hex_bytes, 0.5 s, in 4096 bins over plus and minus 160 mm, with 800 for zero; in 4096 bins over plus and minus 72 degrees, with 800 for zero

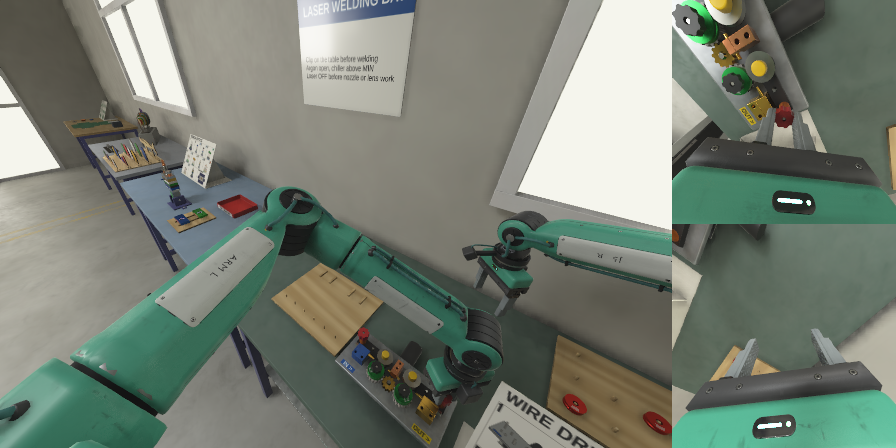R 392 499 416, 0 100 0, -11 0 99, 78. L 231 586 229, 0 100 -1, 98 0 19, 25. Base. Camera 690, 0 55 84, 100 0 0

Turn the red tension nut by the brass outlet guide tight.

80080080080080080049F8007FF8007FB803B3BA2E800800800
